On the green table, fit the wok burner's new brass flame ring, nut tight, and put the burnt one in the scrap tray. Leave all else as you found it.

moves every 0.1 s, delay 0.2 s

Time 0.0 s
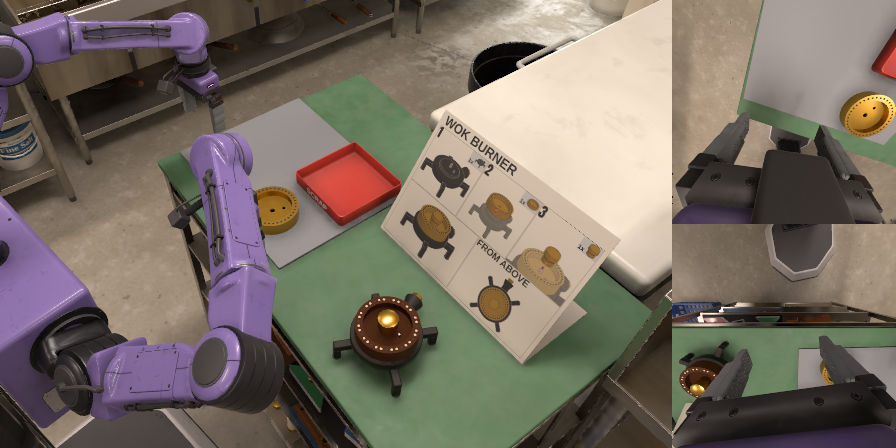C550 R457717419500600500428500569094e470670336 L426727520500600500572500431094e355655477

hold
B501500496
B503500487
B506500474
L502500499 B509500461
R502501499 B512499449
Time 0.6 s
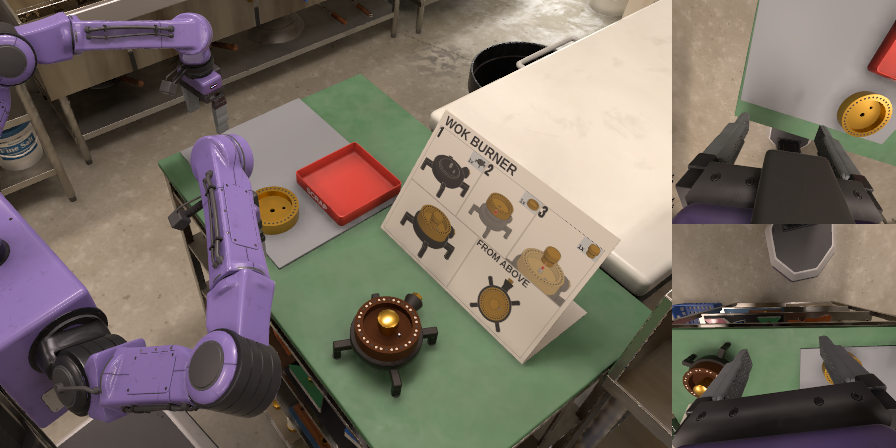C550 R458717417500600500430500571094e470670335 L429727519500600500571500429094e357655477

B515499439
R501500498 L502500499 B517499432
B518499426
B518499422
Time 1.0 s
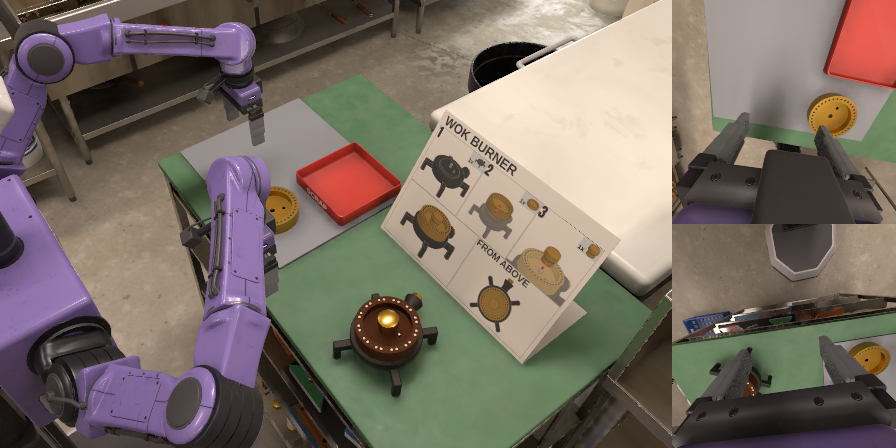C550 R466717404500600500442500581094e465670323 L453727509500600500559500419094e373656479

B518499421
B519499422
B518499425
B516499431
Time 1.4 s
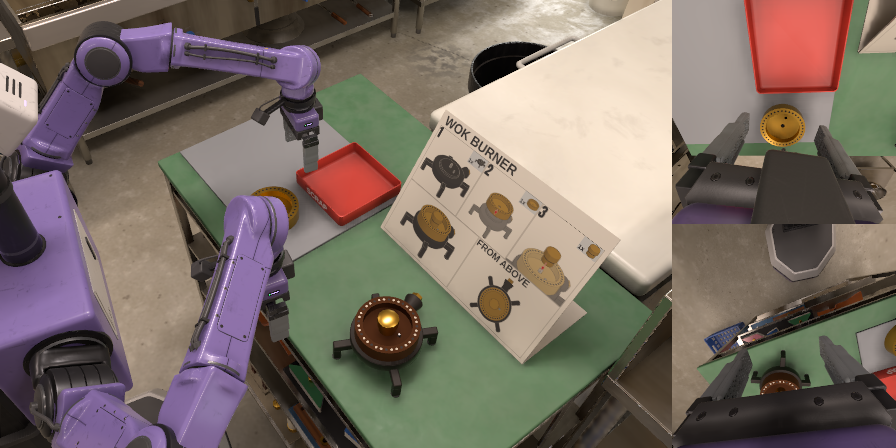C550 R473717384500600500461500592094e454670305 L485727489500600500539500408094e400656478

B514499440
B512499450
B510499461
L499500502 B507500474
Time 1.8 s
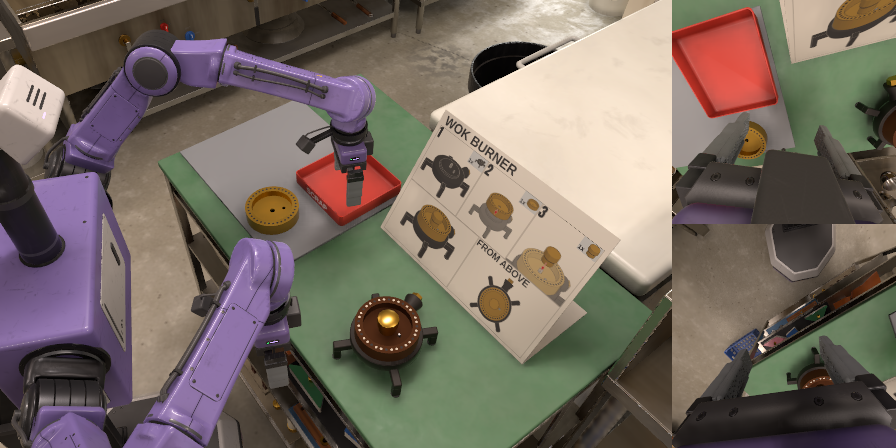C550 R476717366500600500480500598094e441670291 L507727466500600500521500402094e423656472

R500500502 L499500502 B503500488
L498500503
hold
R499499501
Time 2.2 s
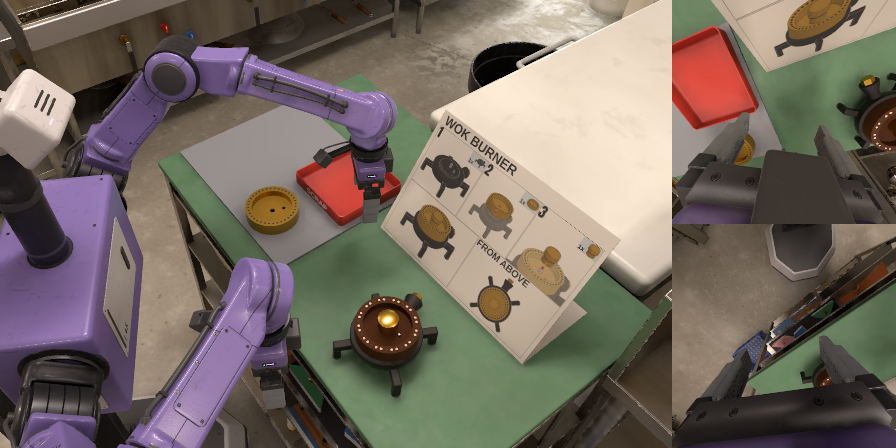C550 R476717359500600500486500599094e435670286 L514727458500600500514500401094e432656468

hold
hold
R500500500
hold
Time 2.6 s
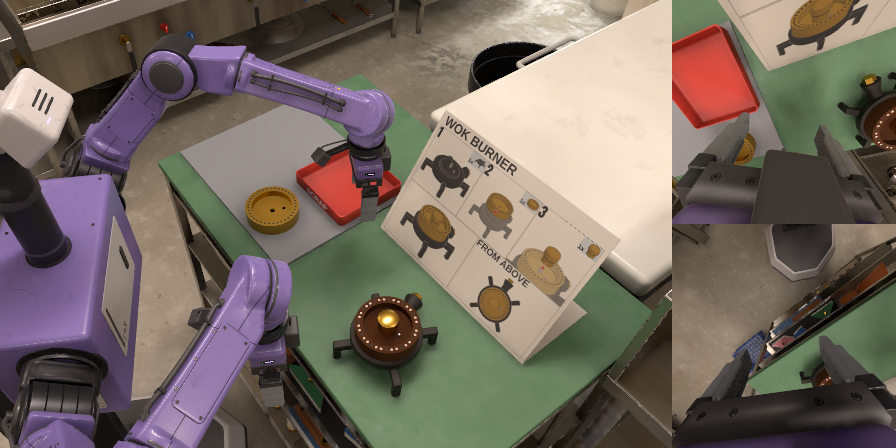C550 R476717360500600500486500599094e435670287 L513727458500600500514500401094e431655468

hold
hold
hold
R509502507500509500481
R518505514500519500500
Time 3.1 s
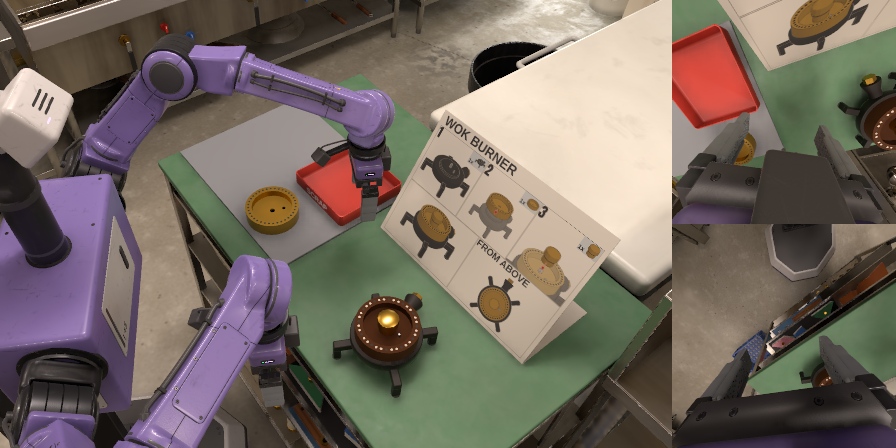C550 R476717360500600500486500599094e435670287 L513727458500600500514500401094e431655468

R531509524500532500500
R540512531500542500500e522480540
R546513536500548500500e525481548
R547514538500550499500e525484553
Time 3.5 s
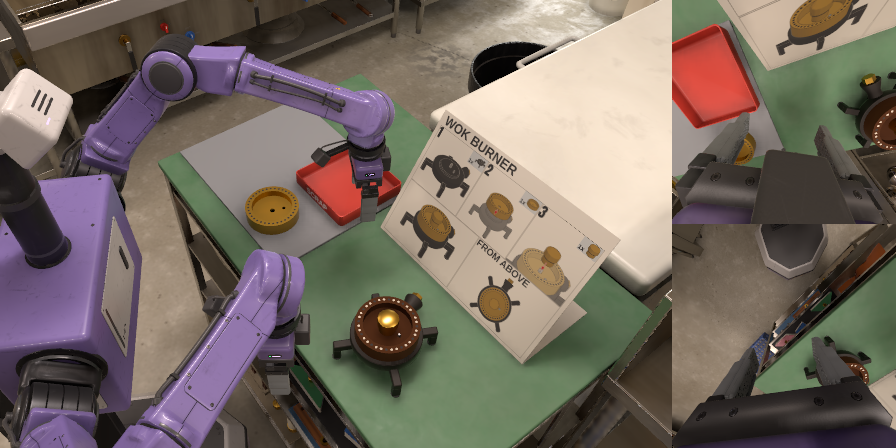C550 R481718364500600500505500600075e438666292 L513727458500600500514500401094e431655468

R548514538500551499500e523487556
R548513538501551499500e522491558
R548513538501551499500e521497559
R548514537500551498500e520504560
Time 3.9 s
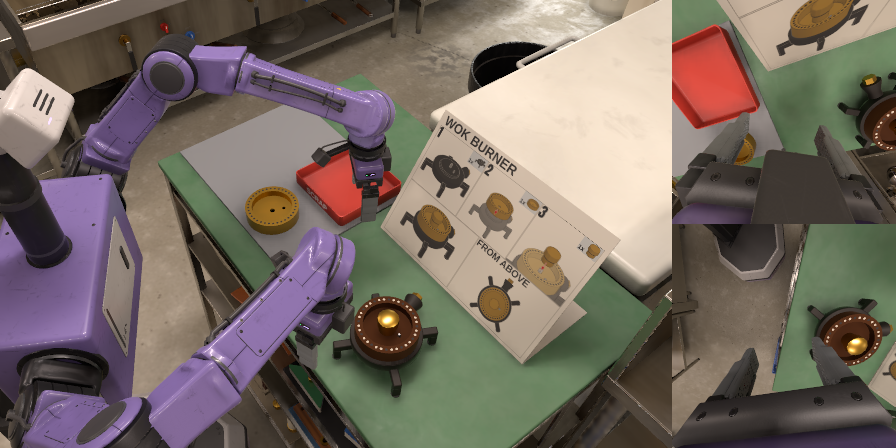C550 R497723376499600499560501580075e447660310 L513727458500600500514500401094e431655468

R548515537500550498500e520511561
R545516535500547498500
R534520527501535499500
R520522517501522499500e507511531
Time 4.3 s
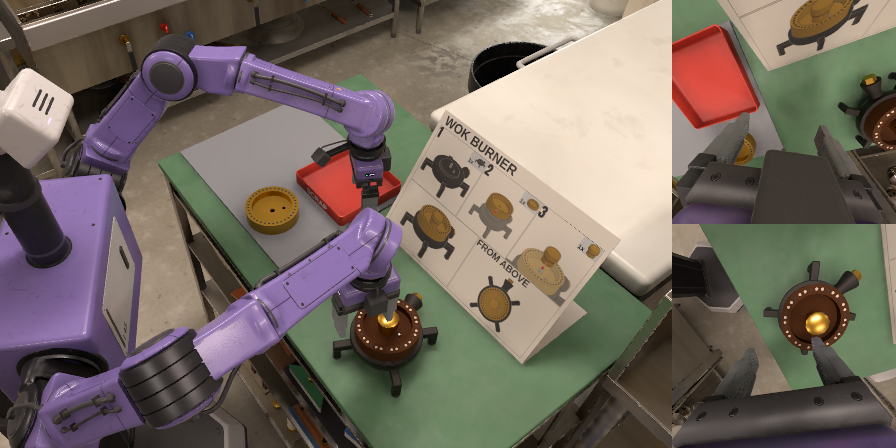C550 R514728389499600499595501531075e455661332 L513727458500600500514500401094e431656468

R509517507e502504516
hold
R501502499500501499500
R500500500
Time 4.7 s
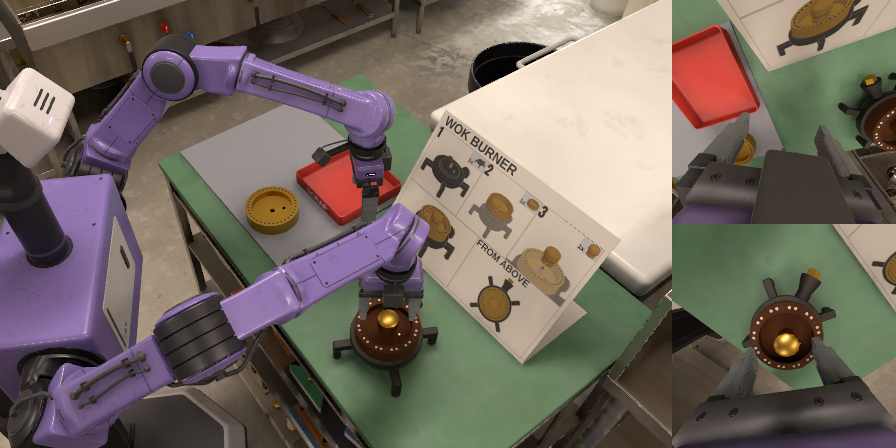C550 R523735397499600500600501498075e459665345 L513727459500600500514500401094e431655468

hold
hold
R501510500500500499479
R501520500
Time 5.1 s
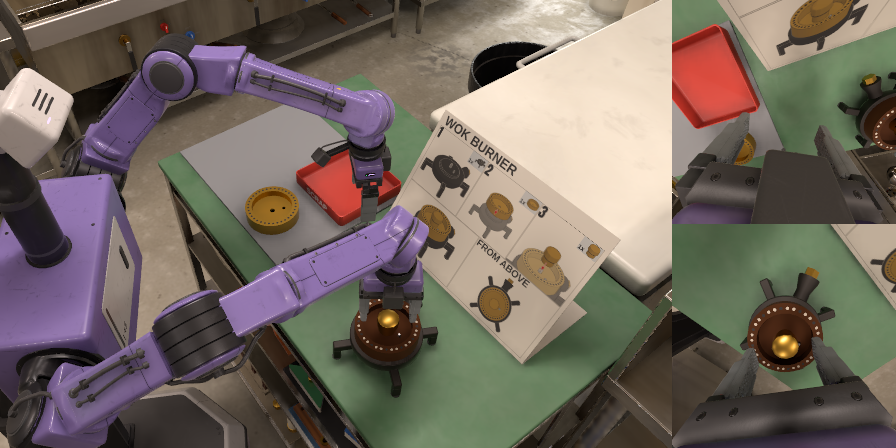C550 R523735397500600500600500497075e458665346 L513727458500600500514500401094e431655468

R501521500
R501514500
hold
hold
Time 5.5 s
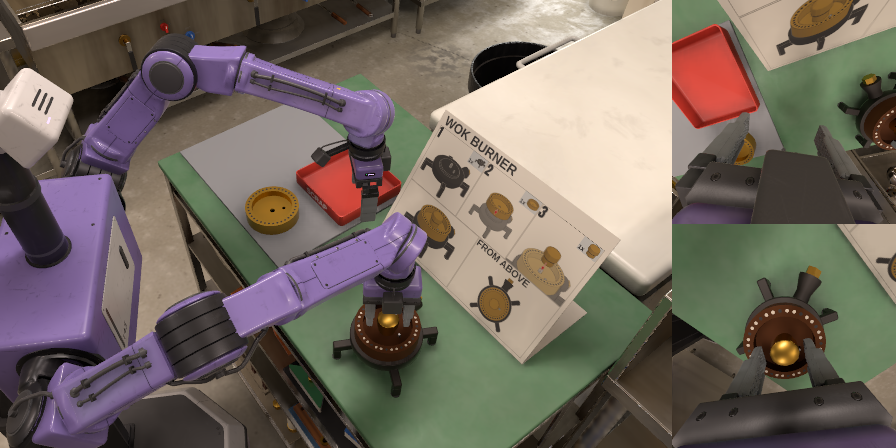C550 R523740397500600500600500497054e459666346 L513727458500600500514500401094e431655468

hold
R500500500501494500460
R500501500500486500460
R500501500500465500460e507508489
